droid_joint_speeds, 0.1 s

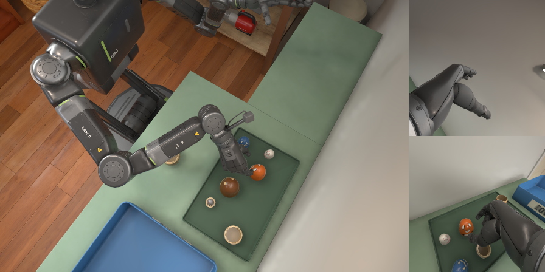R joints 75 26 -66 91 26 -90 117, 649 -127 108, 42 31 -85, 59 -81 0, 26, tips 15 18 125, 15 76 125, 7 43 74, -10 40 65, -22 39 60. L joints 42 21 -8 130 -2 -58 105, 543 210 409, 79 -59 17, -53 -80 -28, 96, tips 15 12 123, 21 -106 124, 4 -106 125, -13 -107 122, -28 -104 102. Torso joints 240. Base. Camera 620 -380 986, -16 28 -95, 87 49 0

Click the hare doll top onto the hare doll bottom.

[-0.02, -0.60, -0.19, -0.65, -0.28, 0.11, 0.27, 0.73, 0.000, 0.000, 0.000, 0.000, 0.000, 0.000, 0.000, 0.000, 0.000, 0.000, 0.000, 0.000, 0.000, 0.000, 0.000, 0.00, 0.00, 0.00, 0.00, 0.00, 0.00, 0.00, 0.00, 0.000, 0.000, 0.000, 0.000, 0.000, 0.000, 0.000, 0.000, 0.000, 0.000, 0.000, 0.000, 0.000, 0.000, 0.000, -0.001, 0.000, 0.000, 0.00]
